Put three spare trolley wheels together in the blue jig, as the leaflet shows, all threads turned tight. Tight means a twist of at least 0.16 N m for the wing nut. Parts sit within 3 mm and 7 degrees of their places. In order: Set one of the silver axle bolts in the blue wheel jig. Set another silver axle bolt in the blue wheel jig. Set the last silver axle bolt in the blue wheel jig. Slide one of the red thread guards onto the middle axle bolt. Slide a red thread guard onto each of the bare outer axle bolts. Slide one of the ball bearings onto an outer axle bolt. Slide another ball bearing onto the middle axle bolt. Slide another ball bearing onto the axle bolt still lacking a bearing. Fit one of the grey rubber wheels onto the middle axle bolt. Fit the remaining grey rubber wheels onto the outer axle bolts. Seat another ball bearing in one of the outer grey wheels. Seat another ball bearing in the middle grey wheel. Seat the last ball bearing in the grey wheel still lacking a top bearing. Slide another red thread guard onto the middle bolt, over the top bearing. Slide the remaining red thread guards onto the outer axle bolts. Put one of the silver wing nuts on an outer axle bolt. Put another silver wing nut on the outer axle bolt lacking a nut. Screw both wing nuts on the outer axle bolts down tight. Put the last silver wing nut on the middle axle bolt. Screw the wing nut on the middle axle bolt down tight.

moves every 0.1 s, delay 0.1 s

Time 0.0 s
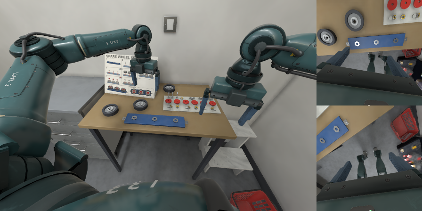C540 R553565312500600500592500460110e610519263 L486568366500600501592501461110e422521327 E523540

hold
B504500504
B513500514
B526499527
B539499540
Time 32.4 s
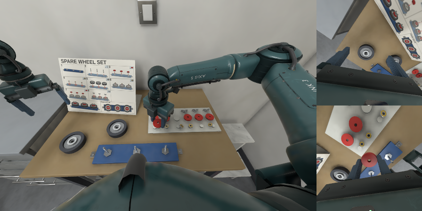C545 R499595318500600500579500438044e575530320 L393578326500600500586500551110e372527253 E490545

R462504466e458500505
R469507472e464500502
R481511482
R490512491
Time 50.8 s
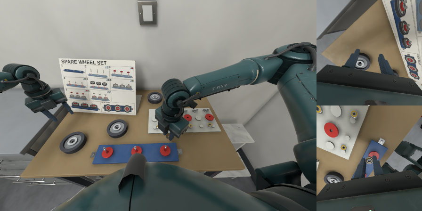C545 R512598304500600501567501426021e584529317 L390597332500600500574500567055e373532258 E490545

R500506496
hold
hold
hold
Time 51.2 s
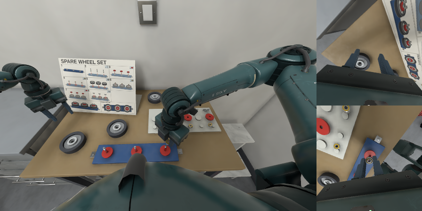C545 R512601301500600500567500426021e583530317 L390597332500600500574500567055e373531258 E490545

hold
R496501497
R493503494
R493505495
R496507497
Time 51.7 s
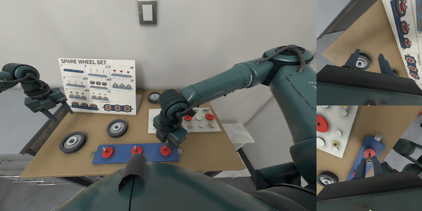C545 R510601300500600500567500426021e581531318 L390597331500600500574500567055e373531258 E490545

R499509498
R500510499
R500511500
R500512500
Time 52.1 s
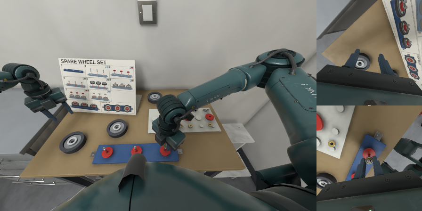C545 R509606299500600500567500426021e579533319 L390597331500600500574500567055e373531258 E490545

R500513500
R500513500
R500510500
R500508500
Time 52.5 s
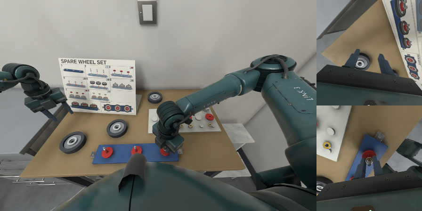C545 R509611299500600500567500426021e578536319 L390597331500600500574500567055e373531258 E490545

R500507500
R500505500
hold
R500501500
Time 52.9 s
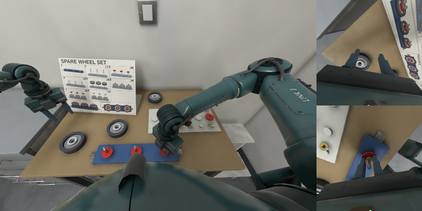C545 R509614299500600500567500426021e578538320 L390597331500600500574500567055e373531258 E490545

hold
hold
R500500500500500500511
hold
hold
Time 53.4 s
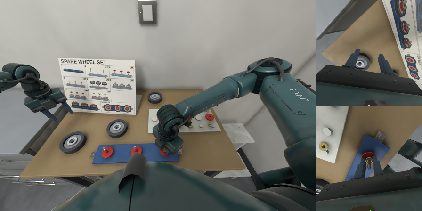C545 R509614299500600500567500426024e578538320 L390597332500600500574500567055e373531258 E490545

hold
R500498500
R500492500
R500484501
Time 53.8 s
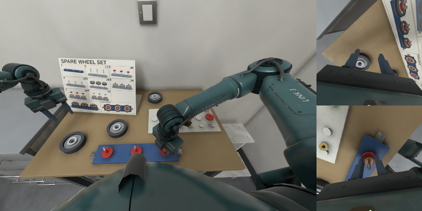C545 R509614299500600500567500426032e578538320 L390597331500600500574500567055e373531258 E490545

R501473501
R505466504e509477495
R518473517
R533483530
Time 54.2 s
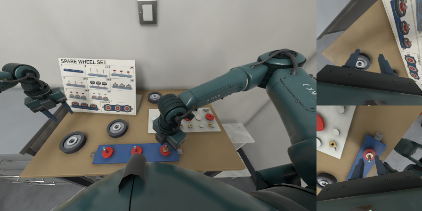C545 R510602300500600500567500426032e581531318 L390597331500600500574500567055e373531258 E490545

R540493537
R542498539 L500500500
R542501539
R541502538e531501477
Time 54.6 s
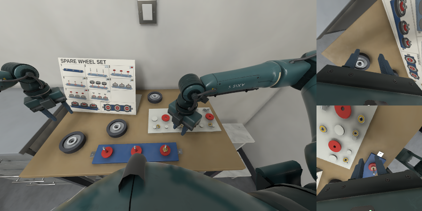C545 R526598315500600500567500426032e600530309 L390596332500600500574500567055e373531258 E490545

R535507532
R527510526
R517513516
R508513508
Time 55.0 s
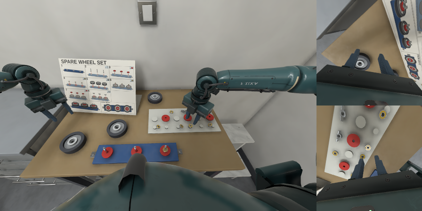C545 R542601329500600499567500426032e610532301 L390597331500600500574500567055e373532258 E490545

R502508502
hold
hold
R500500500
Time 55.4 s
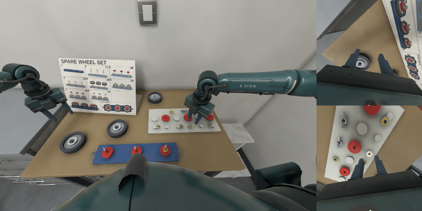C545 R544604331500600500567500426032e611534300 L390597331500600500574500567055e373531258 E490545

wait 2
R500506500
R500514500
R500521500
R500523500
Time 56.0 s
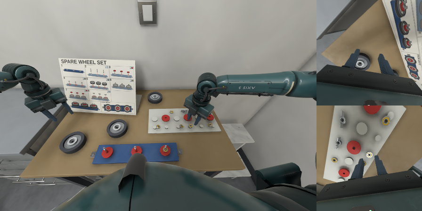C545 R544607331500600500567500426032e610535301 L390597331500600500574500567055e373531258 E490545

R500520500
R500514500
R500507500
hold
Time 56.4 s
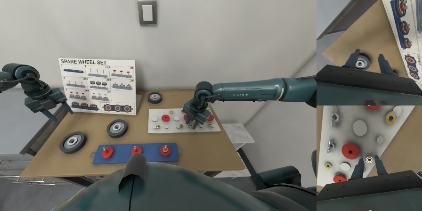C545 R544616331500600500567500426032e609538302 L390597331500600500574500567055e373531258 E490545

hold
R500500500500500500468
hold
hold
hold
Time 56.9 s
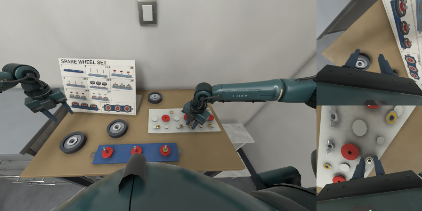C545 R544616331500600500567500426022e609539302 L390597331500600500574500567055e373531258 E490545

R500498500
R500491500
R500481500
R498467499e504485496
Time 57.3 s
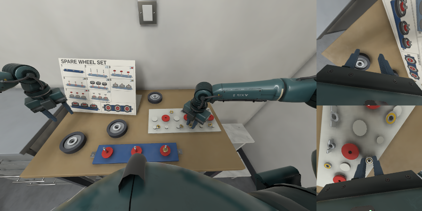C545 R544615331500600500567500426021e610538301 L390597331500600500574500567055e373531258 E490545

R491457496e499481500
R473462486e486483511
R455474478e471485523
R446488474e460490529
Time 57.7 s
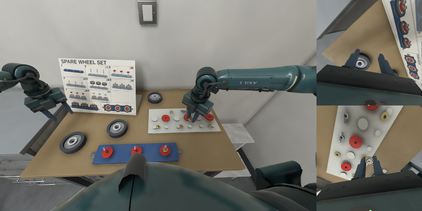C545 R538599328500600500567500426021e608531303 L390597332500600500574500567055e373531258 E490545

R443496472e452494530
R442500471e447497528
R442500472e443498524
R441500472e439497519
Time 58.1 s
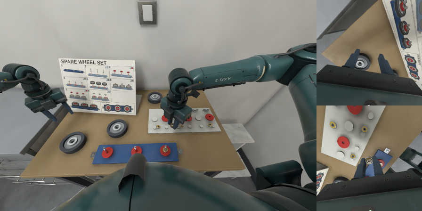C545 R514596316501600500567500426021e587528315 L390597331500600500574500567055e373532258 E490545

R442501472e437497513
R448503475
R456506479
R471511486
